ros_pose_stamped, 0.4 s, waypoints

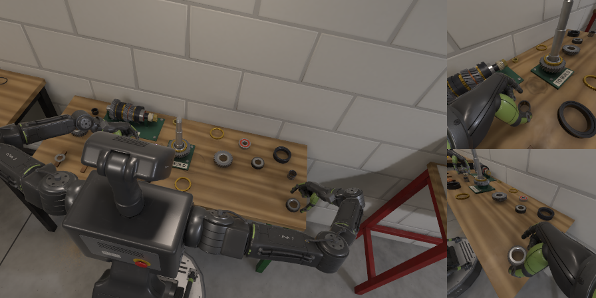R 355 -513 836, -24 45 -86, 86 51 3, 48, tips 15 3 125, 15 90 126, 6 44 74, -10 40 66, -21 39 59. L 425 202 841, -19 -48 -86, -93 37 -1, 31, tips 15 -15 124, 15 -79 126, 6 -44 74, -10 -40 66, -22 -39 60. Base. Camera -280 -214 1895, 60 3 -80, 20 -97 12
right_pose: {position: {x: 0.3548, y: -0.5127, z: 0.8355}, orientation: {x: -0.474, y: -0.841, z: -0.141, w: 0.220}}
right_gripper: {position: 0.0482}
right_thumb: {thumb_x: 0.0153, thumb_y: 0.0035, thumb_z: 0.1245}
right_index: {index_x: 0.0150, index_y: 0.0898, index_z: 0.1255}
right_middle: {middle_x: 0.0064, middle_y: 0.0436, middle_z: 0.0742}
right_ring: {ring_x: -0.0101, ring_y: 0.0404, ring_z: 0.0659}
right_little: {little_x: -0.0215, little_y: 0.0392, little_z: 0.0594}
left_pose: {position: {x: 0.4250, y: 0.2019, z: 0.8409}, orientation: {x: 0.538, y: -0.799, z: 0.152, w: 0.220}}
left_gripper: {position: 0.0314}
left_thumb: {thumb_x: 0.0150, thumb_y: -0.0147, thumb_z: 0.1244}
left_index: {index_x: 0.0152, index_y: -0.0786, index_z: 0.1256}
left_middle: {middle_x: 0.0062, middle_y: -0.0435, middle_z: 0.0743}
left_ring: {ring_x: -0.0098, ring_y: -0.0402, ring_z: 0.0662}
left_little: {little_x: -0.0215, little_y: -0.0391, little_z: 0.0597}
base: {forward: 0.0000, left: 0.0000, turn_left: 0.000}

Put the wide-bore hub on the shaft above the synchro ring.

right_pose: {position: {x: 0.3570, y: -0.5096, z: 0.7963}, orientation: {x: -0.475, y: -0.841, z: -0.139, w: 0.220}}
right_gripper: {position: 0.0486}
right_thumb: {thumb_x: 0.0154, thumb_y: 0.0037, thumb_z: 0.1245}
right_index: {index_x: 0.0150, index_y: 0.0900, index_z: 0.1255}
right_middle: {middle_x: 0.0064, middle_y: 0.0435, middle_z: 0.0738}
right_ring: {ring_x: -0.0102, ring_y: 0.0405, ring_z: 0.0655}
right_little: {little_x: -0.0212, little_y: 0.0392, little_z: 0.0594}
left_pose: {position: {x: 0.4248, y: 0.2022, z: 0.8409}, orientation: {x: 0.538, y: -0.799, z: 0.153, w: 0.220}}
left_gripper: {position: 0.0306}
left_thumb: {thumb_x: 0.0151, thumb_y: -0.0146, thumb_z: 0.1245}
left_index: {index_x: 0.0152, index_y: -0.0787, index_z: 0.1249}
left_middle: {middle_x: 0.0062, middle_y: -0.0433, middle_z: 0.0746}
left_ring: {ring_x: -0.0099, ring_y: -0.0402, ring_z: 0.0658}
left_little: {little_x: -0.0213, little_y: -0.0391, little_z: 0.0597}
